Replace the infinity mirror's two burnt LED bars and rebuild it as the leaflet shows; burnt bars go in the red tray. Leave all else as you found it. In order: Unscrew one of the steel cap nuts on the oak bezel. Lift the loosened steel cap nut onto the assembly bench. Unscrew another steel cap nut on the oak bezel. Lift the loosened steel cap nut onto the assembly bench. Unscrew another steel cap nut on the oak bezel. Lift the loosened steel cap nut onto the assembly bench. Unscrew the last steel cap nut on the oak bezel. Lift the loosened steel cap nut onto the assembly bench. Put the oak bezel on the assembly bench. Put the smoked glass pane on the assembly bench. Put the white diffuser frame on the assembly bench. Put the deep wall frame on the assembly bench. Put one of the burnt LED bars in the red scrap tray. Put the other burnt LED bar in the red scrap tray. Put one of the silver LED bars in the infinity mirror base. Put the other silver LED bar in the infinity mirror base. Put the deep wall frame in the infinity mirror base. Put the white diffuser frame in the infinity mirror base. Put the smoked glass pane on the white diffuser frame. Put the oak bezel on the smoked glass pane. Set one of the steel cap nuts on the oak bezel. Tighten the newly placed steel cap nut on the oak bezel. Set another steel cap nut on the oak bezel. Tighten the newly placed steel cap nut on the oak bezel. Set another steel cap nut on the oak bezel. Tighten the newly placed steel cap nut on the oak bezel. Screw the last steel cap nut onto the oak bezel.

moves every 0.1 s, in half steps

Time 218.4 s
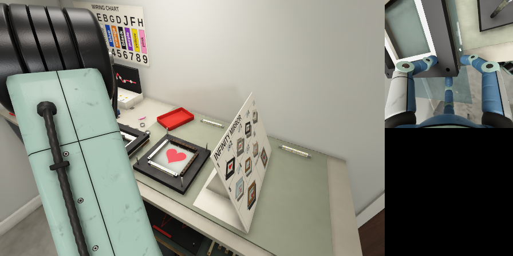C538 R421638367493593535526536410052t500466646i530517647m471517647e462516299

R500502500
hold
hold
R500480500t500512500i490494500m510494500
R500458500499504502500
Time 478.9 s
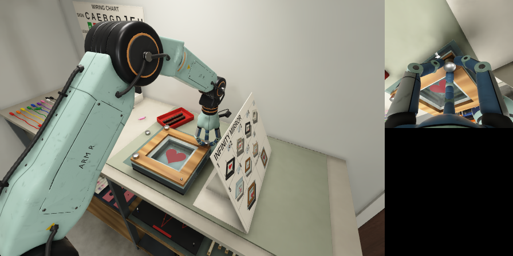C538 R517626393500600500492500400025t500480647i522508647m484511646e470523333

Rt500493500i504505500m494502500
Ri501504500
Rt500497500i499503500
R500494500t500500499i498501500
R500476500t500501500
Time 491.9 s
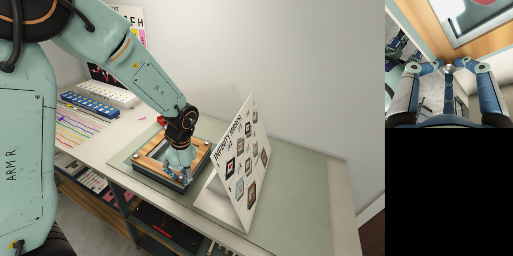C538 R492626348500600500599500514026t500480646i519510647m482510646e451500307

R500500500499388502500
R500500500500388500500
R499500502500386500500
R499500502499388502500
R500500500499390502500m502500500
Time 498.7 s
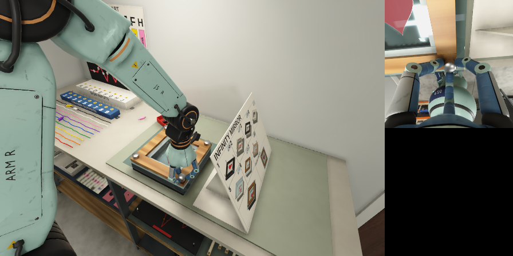C538 R492626348500600500553500415025t500480646i519511647m483511646e451500307

R500500500500388500500
R500500500499390502500
R500500500499388502500m501499499
R500500500499388502500
R500500500500390500500
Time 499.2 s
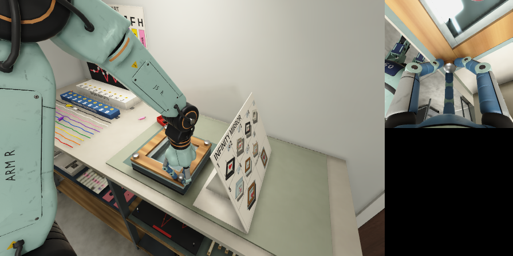C538 R492626348500600500600500504025t500480646i519510646m482511646e451500307

R499500502500388500500
R499500502499388502500
R500500500499386502500
R500500500500390500500m504500499
R500500500500388500500
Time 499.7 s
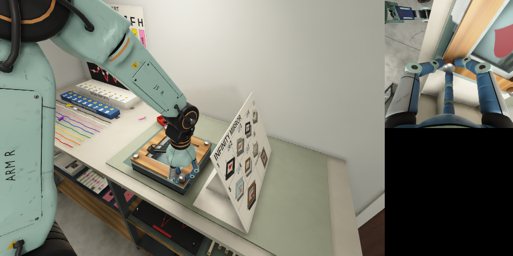C538 R492626348500600500546500589026t500480646i519510646m482511646e450500307

R500500500499388502500
R500500500499388502500t500500499
R499500502500388500500m503499499
R498500499500388500500
R498500499500386500500
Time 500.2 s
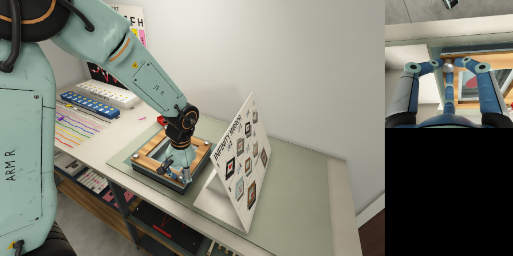C538 R492626348500600500446500584026t500479646i519510646m484511646e451500307

R500500500500388500500m503499499
R500500500500388500500
R500500500500388500500m502499500
R500500500500388500500
R500500500498388499500t500502500m501499500
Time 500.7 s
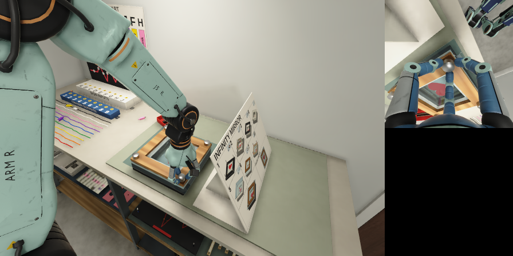C538 R492626348500600501400500494025t500479646i519510646m485511646e451500307

R500500500498394499500
R500500500500434500500
R500500500500476500500
Rm501499499
Rt500501499m500499499
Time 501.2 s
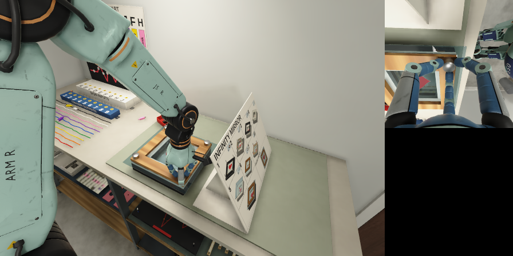C538 R492626348501600500416500446024t500480646i519510646m484510646e451500307

Rt500499500i496499500m499499500
R500500500500502500500
Rt500498501m499500501
R500500500500504500500t500503499i495498497m505497498
R500500500502514501500t500507497i490495495m510494495
R500500500502550501500t500509496i489494494m512493494
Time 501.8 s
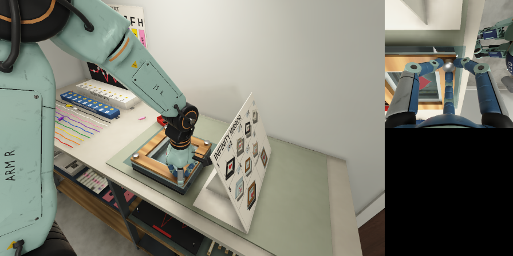C538 R492626348500600500413500451022t500480646i517509646m485509646e451500307

R500500500500590500500i488494494m511493494
R500500500500608500500t500509496i487494493m512493493
R500500500500612500500t500510496i485493492m514492492
R500500500500612500500t500512495i484492491m515491491
R498500499500610500500i483492491m516490491
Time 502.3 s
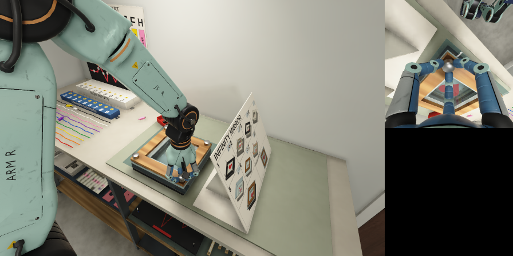C538 R492626348500600500410500543020t500480645i516508645m485509645e451500307

R498500499500612500500
R498498499500612500500i484492491
R498500499500610500500
R498500499500612500500
R499498498500614500500
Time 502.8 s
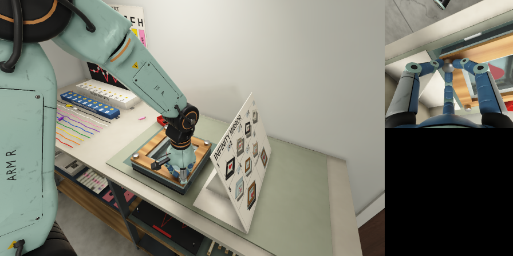C538 R493626348500600501493499600020t500480645i515509645m484508646e451500307

R498500499500612500500
R496500499500612500500i485491492m518491490
R496500499500610500500
R496500499500612500500
R496500501500614500500
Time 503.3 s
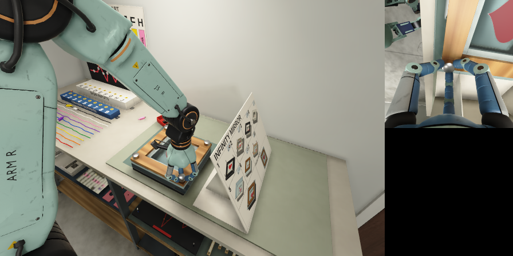C538 R493626348500600500583500556020t500481645i515509645m485510646e451500307

R496500501500614500500
R498500501500610500500
R498500501501610498500
R498500501501612498500
R498500501500612500500
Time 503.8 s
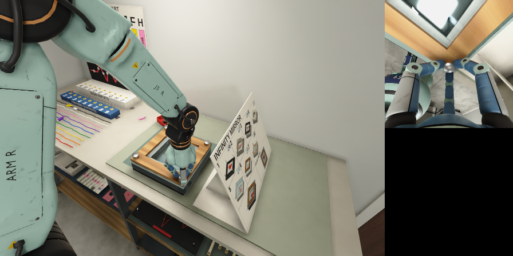C538 R493626348500600500590500455020t500482645i516510646m485510646e451500307

R498500501502612501500i484490490m517488489
R498500501501612498500
R498500501501612498500
R498500501500612500500
R499500502500612500500
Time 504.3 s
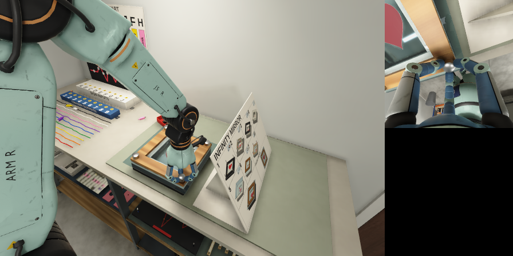C538 R492626348500600500505500400020t500482645i517509646m486510645e451500307

R499500502501612498500i482491490m516489490
R499498502501604498500
R499498502500564500500
R499500502500524500500
hold
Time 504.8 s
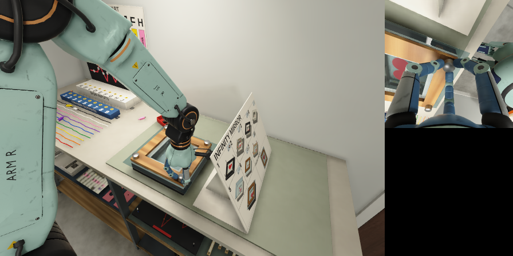C538 R492627348500600500439500421020t500481645i516509645m486509645e451500307

hold
R500498500500496500500t500508496i486494493m512492493
R500498500500486500500t500503499i495498498m504497498
R499500502500448500500t500499500i501500500m499501500
R499500502499408502500t500497500i503501500m498502500
